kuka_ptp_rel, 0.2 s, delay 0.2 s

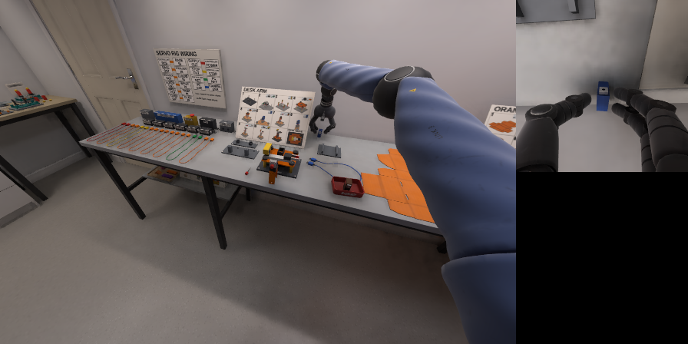R joints 104 13 -124 32 -70 20 46, 1150 -334 825, 28 -12 -95, 39 92 0, 36, tips 0 -30 176, 15 28 178, -15 28 178. Torso joints 455. Base. Head 3 38. Camera 144 0 1283, 78 4 -62, 5 -100 0

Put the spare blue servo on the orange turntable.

GRIP(22.6)
SET_thumb({thumb_x 0.0, thumb_y 3.2, thumb_z 0.0})
SET_index({index_x 0.0, index_y -3.5, index_z 0.0})
SET_middle({middle_x 0.0, middle_y -3.1, middle_z 0.0})
